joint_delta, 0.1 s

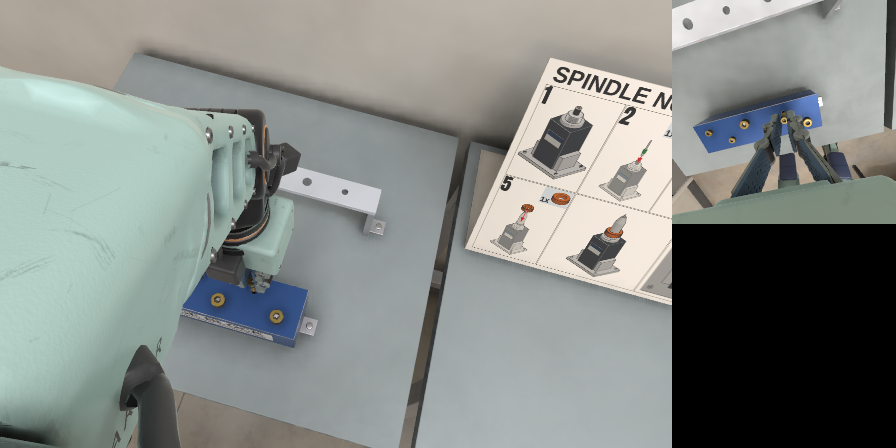R joints -5 29 17 116 -14 36 17, 439 139 112, 0 0 -100, 24 -97 0, 11. Torso joints 382. Base. Camera 299 -10 703, 39 15 -91, 49 -87 7

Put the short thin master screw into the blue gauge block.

R499503499500499498501489 B500500500
